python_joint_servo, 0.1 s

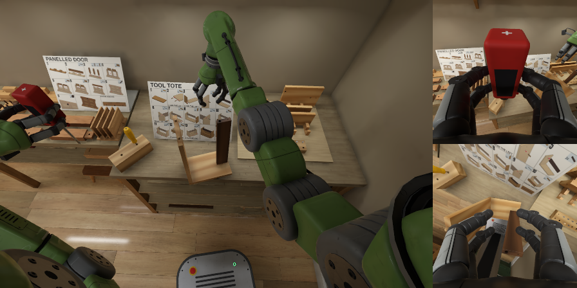R joints -10 41 50 16 58 -134 136, 656 -57 1141, 1 14 -99, 28 -95 -13, 39, tips 19 -27 147, 18 28 146, -18 28 147, -18 -28 147. L joints 52 -28 80 82 99 -111 83, 505 371 1287, 88 -32 -34, -34 -94 0, 35, tips 19 25 146, 18 -25 145, -18 -25 145, -18 25 146. Torso joints 829. Base. Camera 104 -8 1663, 55 -8 -83, -13 -99 0
right.servo_j([-0.182, 0.723, 0.879, 0.288, 1.011, -2.343, 2.379])
right.gripper.move(0.039)
right.move_thumb(0.019, -0.027, 0.147)
right.move_index(0.018, 0.028, 0.146)
right.move_middle(-0.018, 0.028, 0.147)
right.move_ring(-0.018, -0.028, 0.147)
left.servo_j([0.902, -0.482, 1.390, 1.423, 1.734, -1.942, 1.442])
left.gripper.move(0.035)
left.move_thumb(0.019, 0.025, 0.146)
left.move_index(0.018, -0.025, 0.145)
left.move_middle(-0.018, -0.025, 0.145)
left.move_ring(-0.018, 0.025, 0.146)
torso.move(0.829)
base.move(0.000, 0.000, 0.000)

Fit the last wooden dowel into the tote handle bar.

right.servo_j([-0.093, 0.685, 0.828, 0.365, 0.967, -2.256, 2.272])
right.gripper.move(0.040)
right.move_thumb(0.019, -0.028, 0.147)
right.move_index(0.018, 0.028, 0.147)
left.servo_j([0.903, -0.485, 1.402, 1.416, 1.736, -1.945, 1.445])
left.gripper.move(0.020)
left.move_thumb(0.019, -0.012, 0.128)
left.move_index(0.015, 0.026, 0.112)
left.move_middle(-0.022, 0.025, 0.114)
left.move_ring(-0.022, -0.025, 0.116)
torso.move(0.826)
